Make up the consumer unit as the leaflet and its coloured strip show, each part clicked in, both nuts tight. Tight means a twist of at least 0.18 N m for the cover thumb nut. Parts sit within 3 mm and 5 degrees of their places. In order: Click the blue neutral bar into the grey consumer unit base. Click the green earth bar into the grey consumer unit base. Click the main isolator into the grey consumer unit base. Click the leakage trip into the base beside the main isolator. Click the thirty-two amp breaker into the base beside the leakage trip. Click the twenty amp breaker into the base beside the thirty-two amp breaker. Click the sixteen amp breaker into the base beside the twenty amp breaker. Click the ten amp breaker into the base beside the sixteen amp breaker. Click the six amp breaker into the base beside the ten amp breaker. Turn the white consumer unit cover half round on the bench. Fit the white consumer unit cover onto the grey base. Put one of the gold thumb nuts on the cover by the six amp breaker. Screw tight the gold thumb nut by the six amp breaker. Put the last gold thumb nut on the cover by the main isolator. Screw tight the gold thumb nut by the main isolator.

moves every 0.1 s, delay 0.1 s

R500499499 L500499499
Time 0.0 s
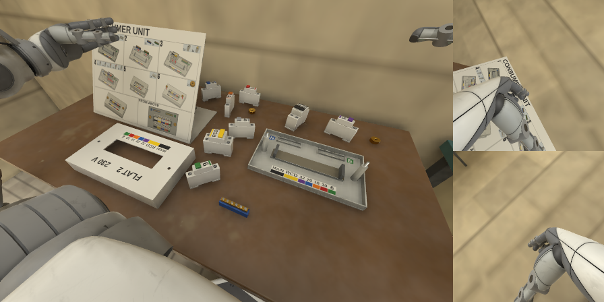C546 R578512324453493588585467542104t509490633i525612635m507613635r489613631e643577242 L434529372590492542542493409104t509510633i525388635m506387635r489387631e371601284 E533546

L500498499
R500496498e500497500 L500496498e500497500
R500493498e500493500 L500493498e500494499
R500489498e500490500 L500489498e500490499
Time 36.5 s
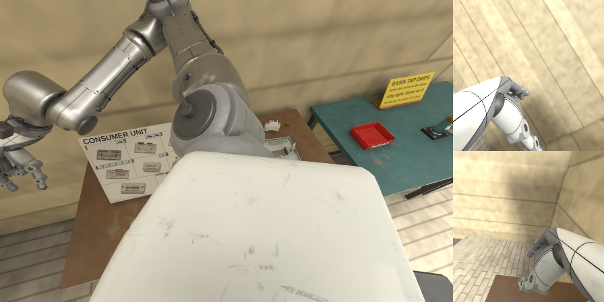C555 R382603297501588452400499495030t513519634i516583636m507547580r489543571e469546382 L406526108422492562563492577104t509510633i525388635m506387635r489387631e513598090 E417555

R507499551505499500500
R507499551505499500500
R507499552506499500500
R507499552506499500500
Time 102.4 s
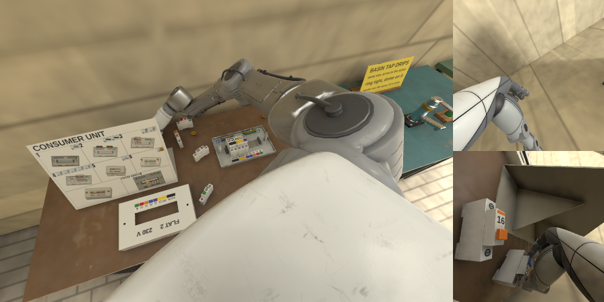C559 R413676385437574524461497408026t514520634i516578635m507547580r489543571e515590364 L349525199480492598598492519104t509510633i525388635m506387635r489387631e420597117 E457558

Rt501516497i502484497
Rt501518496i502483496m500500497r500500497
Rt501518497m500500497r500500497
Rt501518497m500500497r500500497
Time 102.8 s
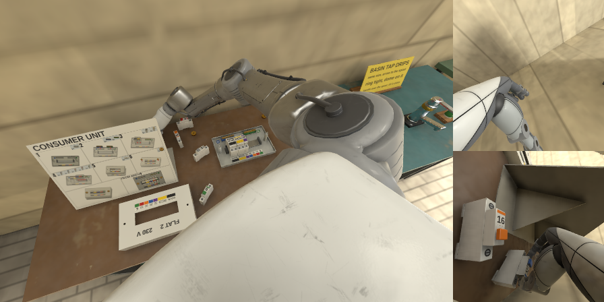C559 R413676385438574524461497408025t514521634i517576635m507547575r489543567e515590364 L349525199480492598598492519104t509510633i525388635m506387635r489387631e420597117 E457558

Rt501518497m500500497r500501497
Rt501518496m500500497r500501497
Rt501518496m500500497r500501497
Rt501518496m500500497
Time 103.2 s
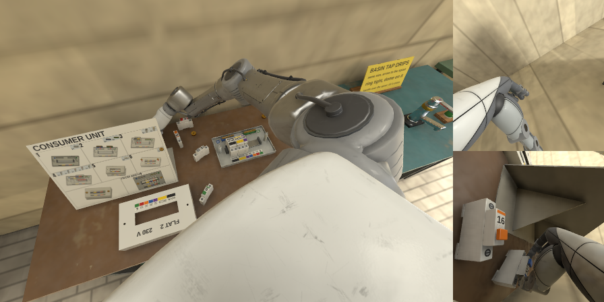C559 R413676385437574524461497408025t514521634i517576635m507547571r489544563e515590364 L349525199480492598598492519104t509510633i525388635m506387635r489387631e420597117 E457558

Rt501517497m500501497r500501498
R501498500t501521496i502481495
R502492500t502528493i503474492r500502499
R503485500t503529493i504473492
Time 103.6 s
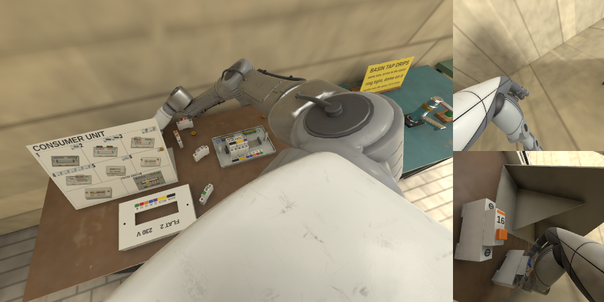C559 R413676385438574524461497408025t514521634i516576635m507548568r489546561e515590364 L349525199480492598598492519104t509510633i525388635m506387635r489387631e420597117 E457558

R509476499500498500500t502530492i504472491
R517468498500496500500t503530492
R528465498500495500500t503530492
R537467497500493500500t503530492
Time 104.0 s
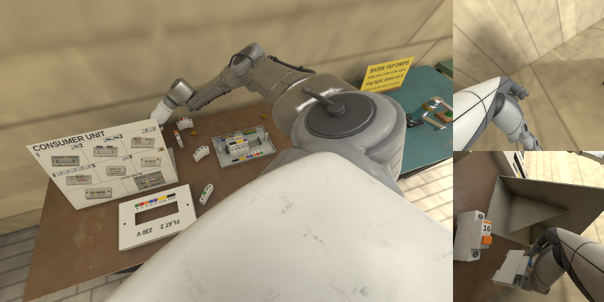C559 R420663384437574521465498406025t514521634i516575635m507548568r489547560e525578371 L349525199480492598598492519104t509510633i525388635m506387635r489387631e421597117 E457558

R543469497499491500500t503530492
R546471496499490500500t503530492
R548476496499490500500t502530492
R550481496499490500500t502530492
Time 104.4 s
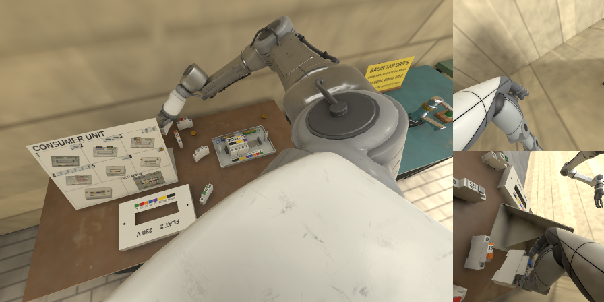C559 R439651382434574513478497403025t514521634i516575635m507548568r489547560e541566375 L349525199480492598598492519104t509510633i525388635m506387635r489387631e420597117 E457558

R552488496500491500500t502530492e533482501
R553494495500491500500t502530492e533483498
R554498495499490500500t502530492e529487497
R555500495499490500500t502530492
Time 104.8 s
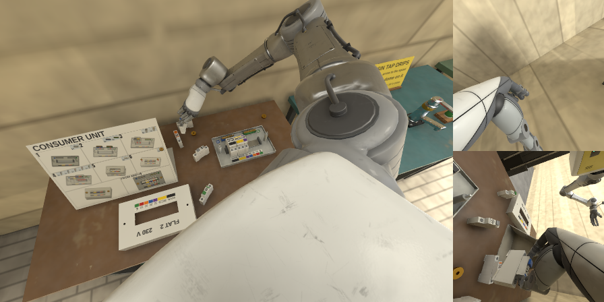C559 R461647380433574504491497400025t514521634i516575635m507548568r489547560e556559374 L349525199480492598598492519104t509510633i525388635m506387635r489387631e420597117 E457558

R555500495500490500500t502530492
R555500495500490499500t502530492
R556500495499490499500t502530492
R556501494499491500500t502530492
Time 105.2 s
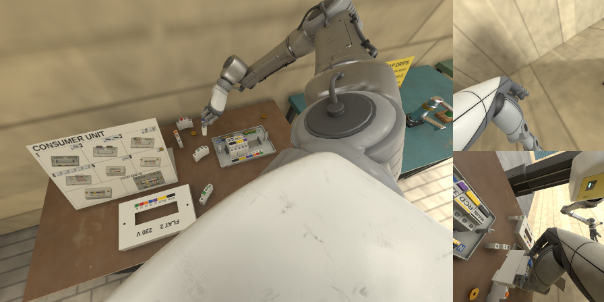C559 R484647378433574494505497400025t514521634i516575635m507548568r489547560e569555371 L349525199480492598598492519104t509510633i525388635m506387635r489387631e420597117 E457558

R555503495500491500500t502530492
R554505495500490499500t502530492
R553508495500490499500t501530492
R552511495500491500500t501530491e513497495
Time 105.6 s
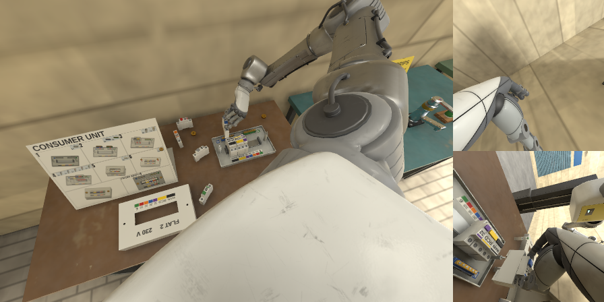C559 R505649376434574487517497402025t514521634i516575635m507548568r489547560e576552368 L349525199480492598598493519104t509510633i525388635m506387635r489387631e420597117 E457558

R549511495499491500500t501530491
R543510496500492499500t501530492i505472491
R532508497500494499500t501528492
R521505498500496499500t501529492
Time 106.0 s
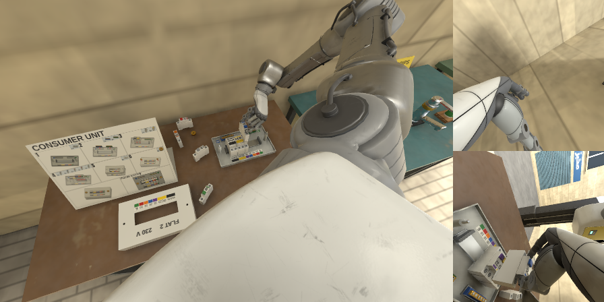C559 R525653374437574478530497405024t514521634i517576635m507548568r489547560e582552366 L349524199480492598598493519104t509510633i525388635m506387635r489387631e420596117 E457558

R510502498t501529492
R503500499t501529492
Rt501529492
Rt501529492
Rt501529492
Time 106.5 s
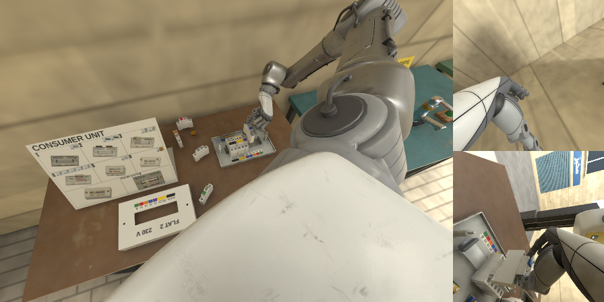C559 R528654374438575477531497405024t514521634i517576635m507548568r489547560e583552365 L349525199480492598598492519104t509510633i525388635m506387635r489387631e420596117 E457558

Rt501529492
Rt501529492
Rt501529492
Rt501529492
R502502499499501501500t501529492
R503507499499502501500t501529492
R503516498501502501500t501529492
R503525496503501501500t501530492
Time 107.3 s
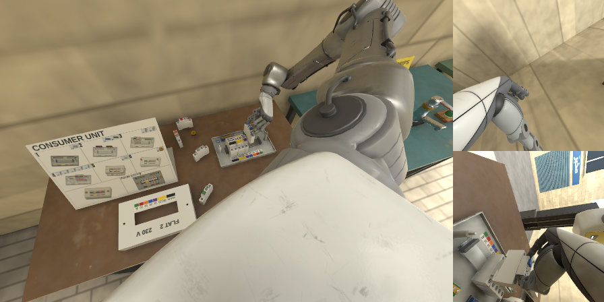C559 R528656374436574478529497404024t514521634i517576635m507548568r489547560e583554366 L349525199480492598598492519104t509510633i525388635m506387635r489387631e420596117 E457558

R502529495504501502500t501530492
R502528495505501502500t501529492
R501522496504500501500t501529492
R500515498t501529492
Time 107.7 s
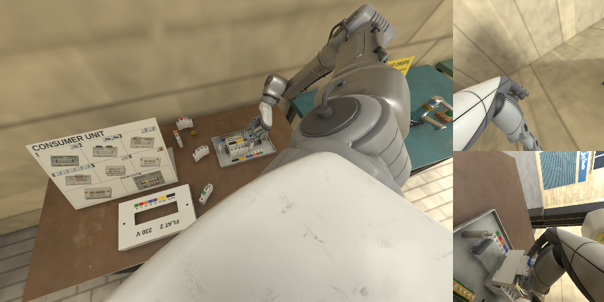C559 R529668372434573482528502404024t514522634i517576635m507548568r489547560e582560365 L349525199480492598598492519104t509510633i525388635m506387635r489387631e420596117 E457558

R499510499t501530492
R500506500t501530492
R500503501t501529492
R500501501t501529492
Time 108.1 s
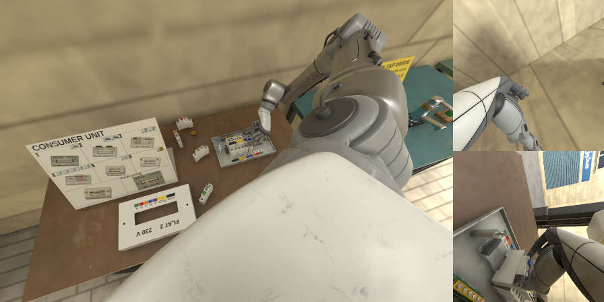C559 R529673372434573483529503404024t514522634i517576635m507548568r489547560e581564365 L349525199480492598598492519104t509510633i525388635m506387635r489387631e420596117 E457558

R500500502t501529492
R499500502499500500500t502529492
R499501502498500499500t502530492
R499500502498500499500t502529492
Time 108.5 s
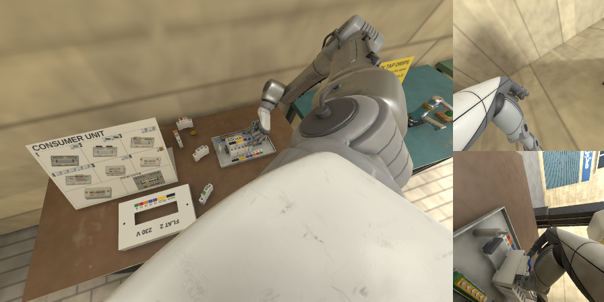C559 R528673373434573483529503404024t514522634i517576635m507548568r489547560e580565366 L349525199480492598598492519104t509510633i525388635m506387635r489387631e420596117 E457558

R499500502497500499500t502529492
R499500502496500499500t502529492
R499501502497500499500t502529492
R500501501498500499500t502529492
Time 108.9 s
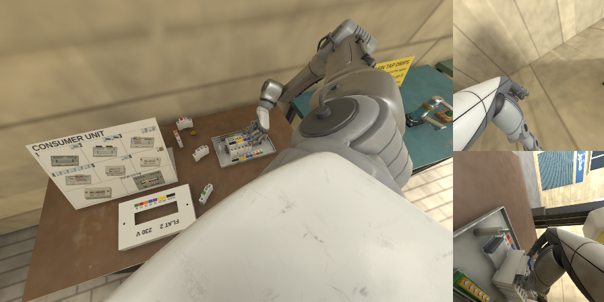C559 R528674374436574479529498404024t514522634i517576635m507548568r489547560e578567367 L349525199480492598598492519104t509510633i525388635m506387635r489387631e420596117 E457558

Rt502529492
Rt502529492
R500501500t502530492
Rt502530492
Rt502529492
R500503499t502529492
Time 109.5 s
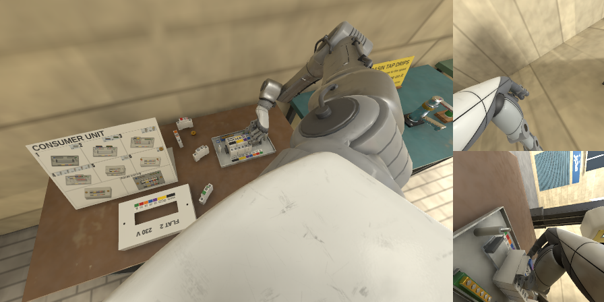C559 R528674374436574477529495404024t514522634i517576635m507548568r489547560e576568367 L349525199480492598598492519104t509510633i525388635m506387635r489387631e420596117 E457558

R500507499t502529492e495504501
R501510499500500500500t502529492
R501513499t502529492
R500514499t502528492i504471490
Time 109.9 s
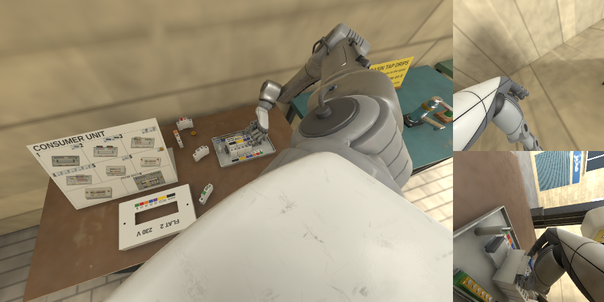C559 R528675375436573477529495404024t514522634i516576635m507548568r489547560e575570367 L349525199480492598598492519104t509510633i525388635m506387635r489387631e420597118 E457558

R500513500t503528493
R500509500t502528493i505471491
R500505500t502528493
R500505500t502528493
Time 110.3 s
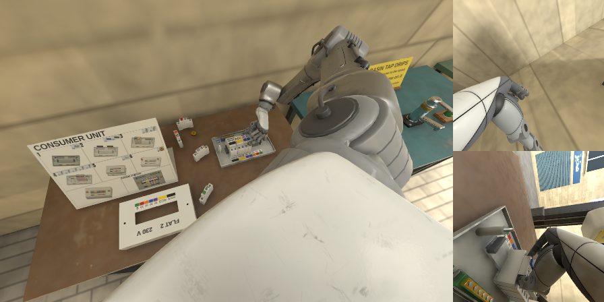C558 R528676375436573477529496404024t514522634i516576635m507548568r489547560e575570368 L349525199480492598598492519104t509510633i525388635m506387635r489387631e420597119 E457558

Rt502528493
Rt502528493
Rt502528493
R500505500t503528493
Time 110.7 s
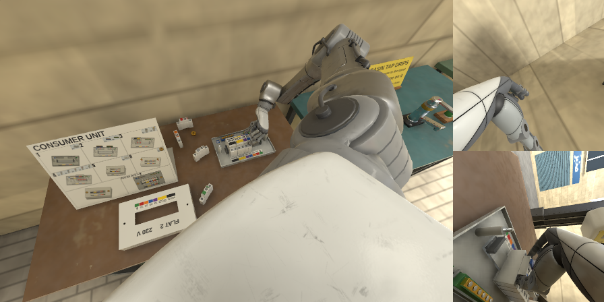C559 R528675374436573477529495404024t514522634i516576635m507548568r489547560e575570367 L349525199480492598598492519104t509510633i525388635m506387635r489387631e420597118 E457558

R500504499t503528493
R500503499t503528493
R500503499500500500500t503529493
Rt503529493
Rt503529493
Rt503529493
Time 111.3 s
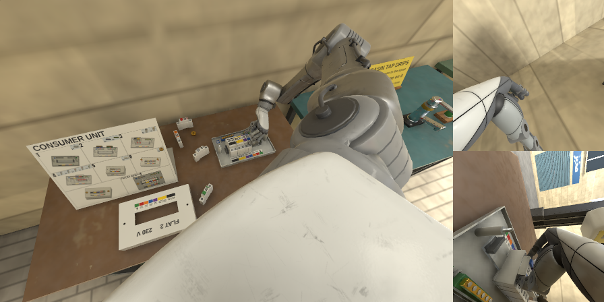C559 R528675374436573477529495404025t514521634i515576635m507548568r489547560e576569367 L349525199480492598598492519104t509510633i525388635m506387635r489387631e420597118 E457558

Rt502522495i503478494
Rt501508499i501492499
R500502499t500499500i501500500
Ri500501500
R500501500
Rt500499500i500501500
R500500499t499497500i500502500
R501496499t499494500i501507500m500499504r500499503
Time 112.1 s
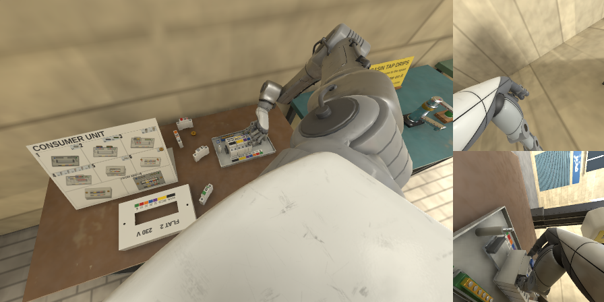C559 R528675374436573477529495404028t513519634i516578635m507548568r489547560e576569367 L349525199480492598598492519104t509510633i525388635m506387635r489387631e420597117 E457558

R503491500t498491500i500511500m500499506r500497506
R504484501500502500500t498491500i500511500m500500506r500497507
R502480501500504499500t499491500i500511500m500500507r500498506
R497480501501510496500i500508500m500500506r500500505
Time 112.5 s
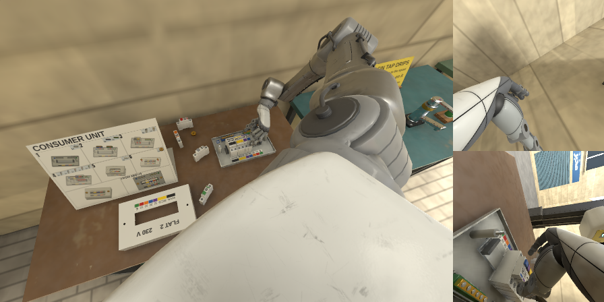C559 R529669374436574479526495404046t512507634i516592635m507548576r489543568e579564366 L349525199480492598598493519104t509510633i525388635m506387635r489387631e420597117 E457558

R489484501501516494500r500500503
R481490500501521492500
R474495499501525491500m500500501
R471497499500527490500e504487499
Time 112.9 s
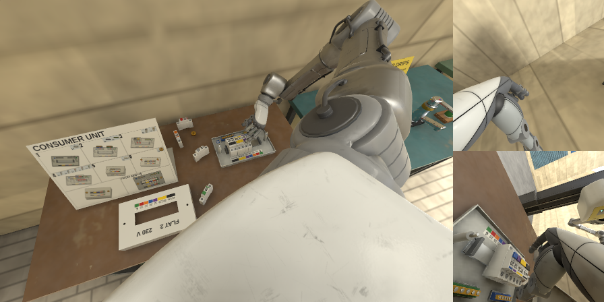C559 R521665375442582499495496400052t511504634i516597635m507547580r489543571e584556365 L349525199480492598598493519104t509510633i525388635m506387635r489387631e420597117 E457558

R471498500498528490500e502489499
R471498500497528490500e498493502
R471498501496528491500
R470499501495528491500
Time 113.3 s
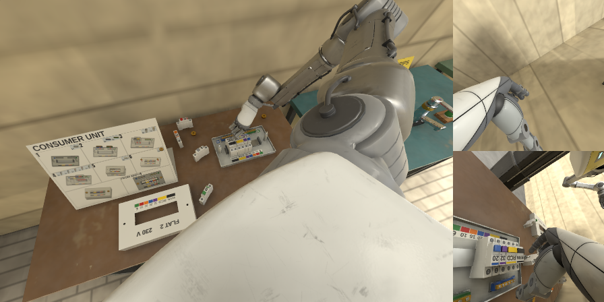C559 R510665376457589515459496409052t511504634i516597635m507547580r489543571e584553365 L349525199480492598598492519104t509510633i525388635m506387635r489387631e420597117 E457558

R470499501495528491500
R470498501494528492500
R471499501493528493500
R470499502492528494500
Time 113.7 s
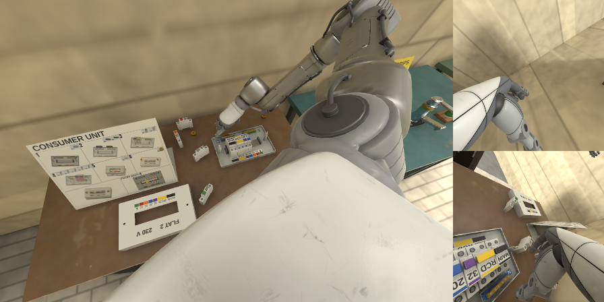C559 R498664377478595520425497434052t511504634i516597635m507547580r489543571e580552367 L349525199480492598598492519104t509510633i525388635m506387635r489387631e420597117 E457558

R470499503491528495500
R470499503491528496500
R471499504491528497500
R472499503490528498500
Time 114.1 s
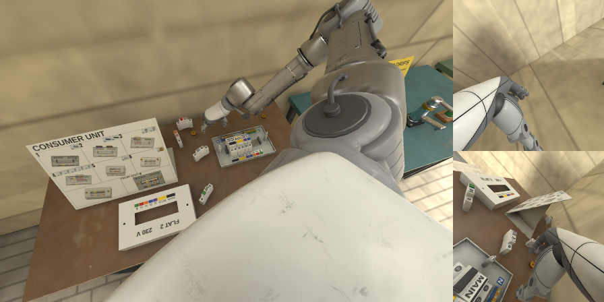C559 R486664378493599513404497472052t511504634i516597635m507547580r489543571e575554369 L349525199480492598598492519104t509510633i525388635m506387635r489387631e420597117 E457558

R472499504490528499500
R472499504490528500500
R472499503490528501500
R473500503490528502500
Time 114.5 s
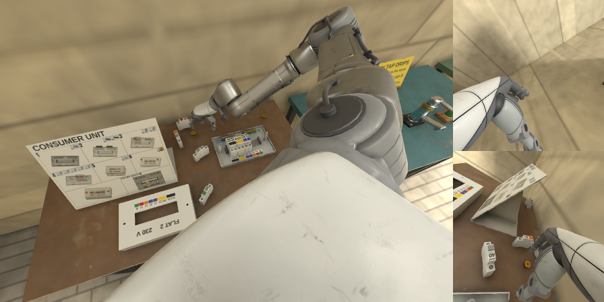C559 R473664380498600498401498514052t511504634i516597635m507547580r489543571e571562370 L349525199480492598598492519104t509510633i525388635m506387635r489387631e420597117 E457558

R473500504491528503500
R473500504491528505500
R473500503492529506500
R474500503492529507500
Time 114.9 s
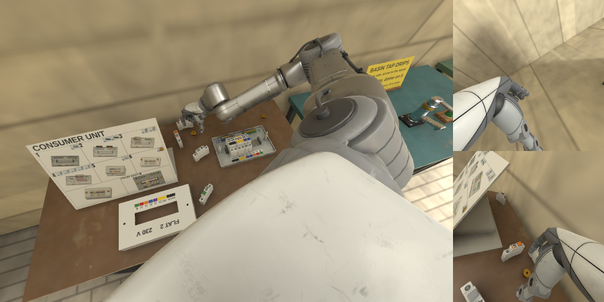C559 R459663381487598484419499559052t511504634i516597635m507547580r489543571e567579367 L349525199480492598598492519104t509510633i525388635m506387635r489387631e420597117 E457558

R475500503493528507500e490537489
R477501502494526507500e488535488
R479501501496523507500e488534487
R485501501498517506500e490526489
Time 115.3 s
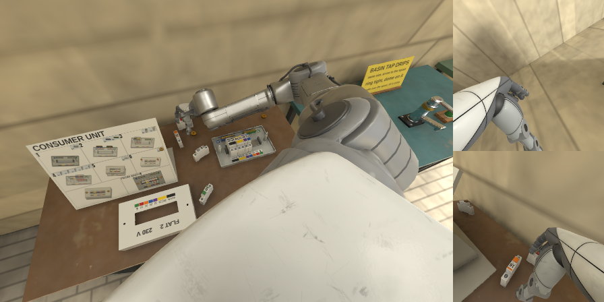C559 R449663382471594483447500585052t511504634i516597635m507547580r489543571e563594362 L349525199480492598598492519104t509510633i525388635m506387635r489387631e420597117 E457558

R491501500499511504500
R496501499499506502500
R499500499500502501500
hold
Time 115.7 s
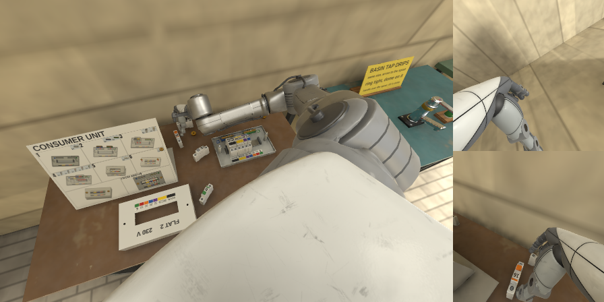C559 R445664382466593484457499590052t511504634i516597635m507547580r489543571e561598361 L349525199480492598598492519104t509510633i525388635m506387635r489387631e420597117 E457558

hold
R499506499t500501500i500498500
R496513498500501500500t501505500i501495500
R493520497t501508500i500492500
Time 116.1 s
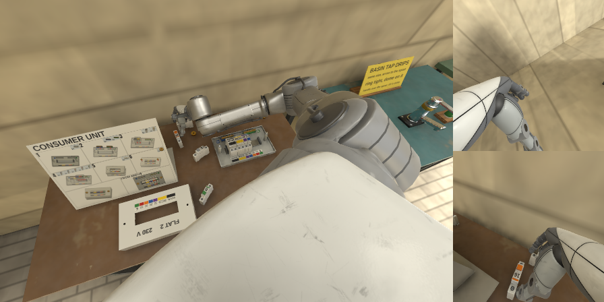C559 R445666382466593485457499590050t511505634i516596635m507547580r489543571e560599360 L349525199480492598598492519104t509510633i525388635m506387635r489387631e420597117 E457558

R491523496500501500500t502510500i500490500
R493520496t502510500i500489500
R496513497t501510500i500489500
R499506498t501508500i500490500
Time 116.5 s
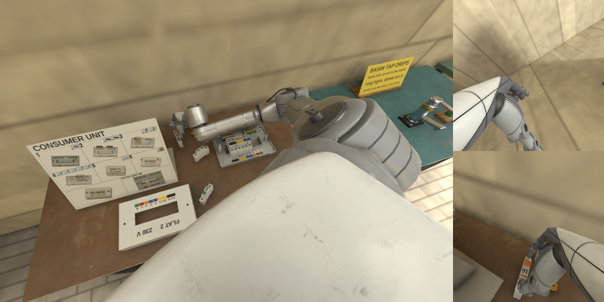C559 R441674380466593485458499591032t513517634i516583635m507547580r489543571e556606356 L349525199480492598598492519104t509510633i525388635m506387635r489387631e420597117 E457558

Rt501507500i500495500
Rt499498500
Rt499504499i501491498m500500498r500500499
Rt500511498i502485497m500500496r500500497
Rt501515497i502484496
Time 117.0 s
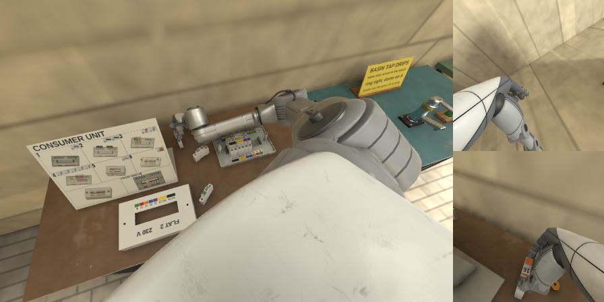C559 R441675380466593485458499591026t514520634i516576635m507547579r489543570e555608356 L349525199480492598598492519104t509510633i525388635m506387635r489387631e420597117 E457558

Rt501518497i502483496m500500497r500500497
Rt501518497i502483496m500500497r500500497
Rt501518497m500500497r500500497
Rt501517497m500500497r500501497
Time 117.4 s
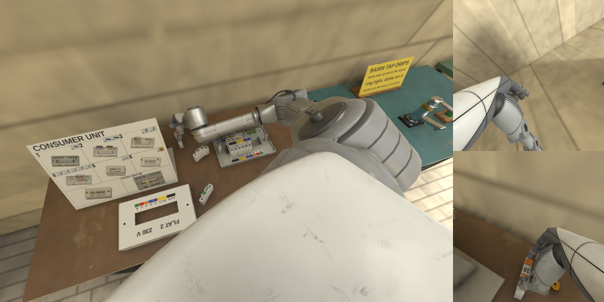C559 R441675380466593485458499591025t514521634i516576635m507548575r489543567e555608356 L349525199480492598598492519104t509510633i525388635m506387635r489387631e420597117 E457558

Rt501517497i502482496m500500497r500501497
Rt501517497m500500497r500501497
Rt501517497m500500497r500501497
Rt501517497m500501497
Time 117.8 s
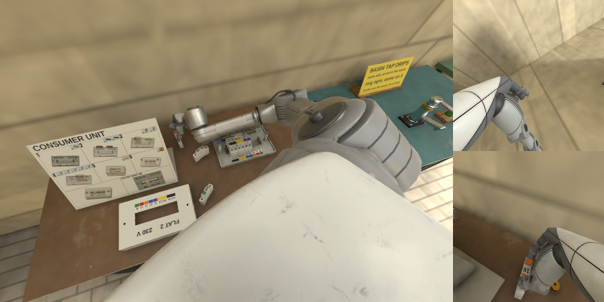C559 R441675380466593485458499591025t514521634i516576635m507548571r489545563e555608356 L349525199480492598598492519104t509510633i525388635m506387635r489387631e420597117 E457558

R501498500t502521495i503479494r500502499
R501493500t502528493i504473492
R501485500t503529492i504472491e503489507
R503473500500495500500t503530492i504470490e507479513
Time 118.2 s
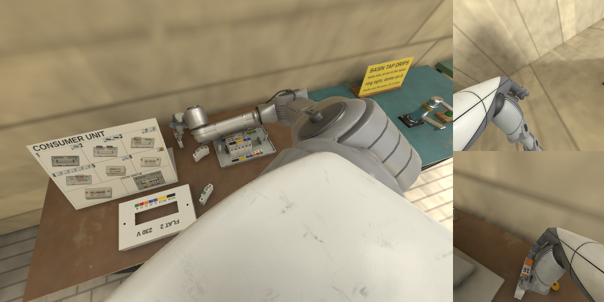C559 R441674380466593485458499591025t514521634i517575636m507549568r489547561e555607356 L349525199480492598598492519104t509510633i525388635m506387635r489387631e420597117 E457558

R505463500500490500500t503530492e512468518
R508456500500483500500t503530492e515454523
R510453500500477500500t503530492e516443524
R511453500500472500500t503530492e512432524
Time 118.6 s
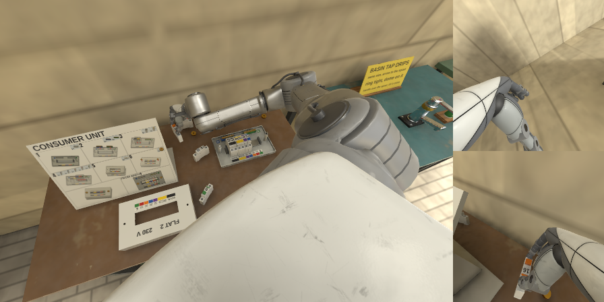C559 R443660380468593481446499584025t514521634i517575636m507549568r489547561e560594363 L349525199480492598598492519104t509510633i525388635m506387635r489387631e420597117 E457558

R512454500499471500500t503530492
R512458500499473500500t503530492
R511462500499475500500t503530492
R512467500499477500500t503530491
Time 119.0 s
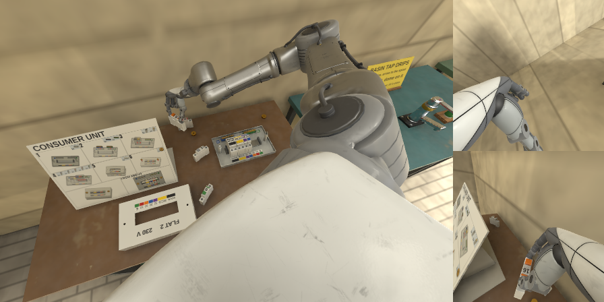C559 R448642379479593470417499555025t514521634i517575636m507549568r489547561e563565372 L349525199480492598598492519104t509510633i525388635m506387635r489387631e420597117 E457558

R515474502500480500500t503530491e490443503
R517480501500482500500t503530492e500472499
R520484498500481499500t503529492e508497498
R529488496500476499500t503529492e514508497
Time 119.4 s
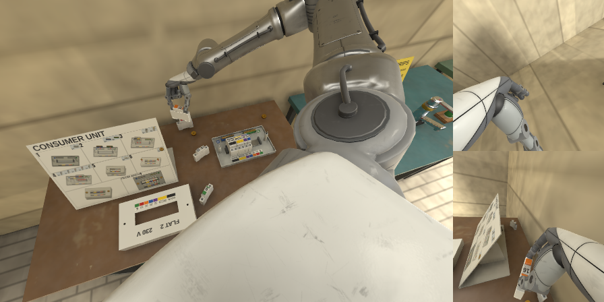C559 R454630380488593465404498528025t514521634i517575636m507549568r489547561e560543374 L349525199480492598598492519104t509510633i525388635m506387635r489387631e420597117 E457558

R539492496499471499500t503530492e514511497
R544495495499469500500t503530492e514510496
R545497495499469500500t504530492e510508497
R546499495499469500500t504530492e506506499
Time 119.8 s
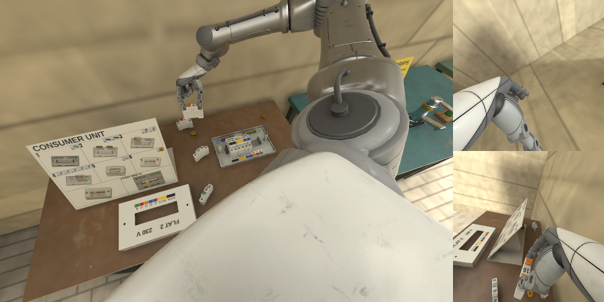C559 R470627378503593464401499489025t514521634i517575636m507549568r489547561e566546372 L349525199480492598598492519104t509510633i525388635m506387635r489387631e420597117 E457558

R546499495499470499500t504530492e504502499
R546499496499470499500t504530492
R547500495499470499500t504530492
R547500495499469499500t504530492
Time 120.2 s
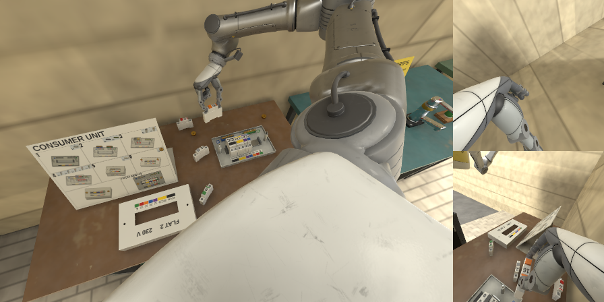C559 R490627377518593468415499447025t514521634i517575636m507549568r489547561e570548371 L349525199480492598598492519104t509510633i525388635m506387635r489387631e420597117 E457558

R546500494500469499500t504530492
R545502494500470499500t504530492
R543506495500470499500t504530492i503471490e504497498
R538515495500469499500t504530492
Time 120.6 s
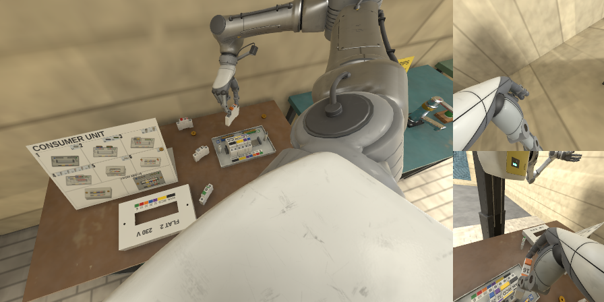C559 R510628375530593480447499415025t514521634i517575636m507549568r489547561e573547370 L349525199480492598598492519104t509510633i525388635m506387635r489387631e420597117 E457558

R531524495500469499500t504530492
R525533496500470499500t504530492
R520539497500471499500t504530492e486516505
R517539496500472499500t504530492e487517504
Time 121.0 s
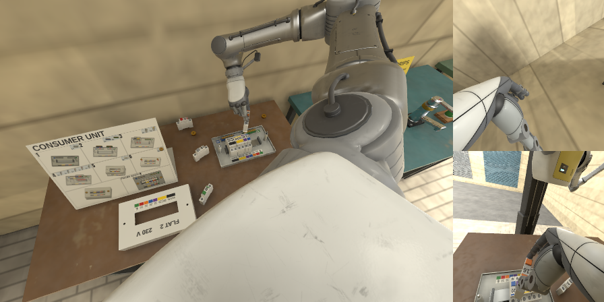C559 R524637374536593495489499401025t514521634i515575635m507549568r489547561e573551370 L349525199480492598598492519104t509510633i525388635m506387635r489387631e420597117 E457558

R514533496500476499500t504530492e491518502
R511525497501482499500t504530492
R507516498501489500500t504530492
R504507499500495500500t504530492
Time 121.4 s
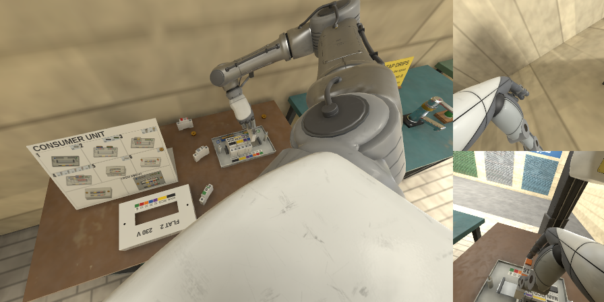C559 R530652374537593508524499403025t514521634i515575635m507549568r489547561e568558371 L349525199480492598598492519104t509510633i525388635m506387635r489387631e420597117 E457558

R502502499500498500500t504530492
Rt504530492
Rt504530492
Rt503530492
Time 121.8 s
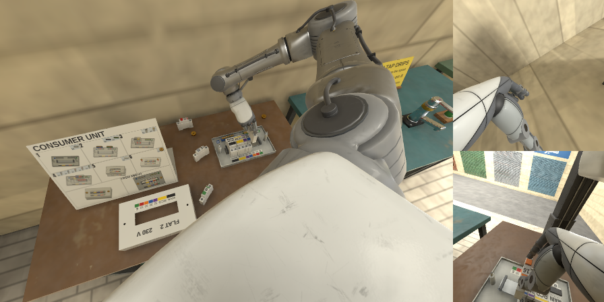C559 R531654374536593510528499404025t514521634i515575635m507549568r489547561e568559371 L349525199480492598598492519104t509510633i525388635m506387635r489387631e420597117 E457558

Rt503530492
Rt503530492
Rt503530492
R501500499t503530492
R503501500t503530492
R504504501t503530492
R505511500502500500500t503530492
R505518499503500501500t503530492
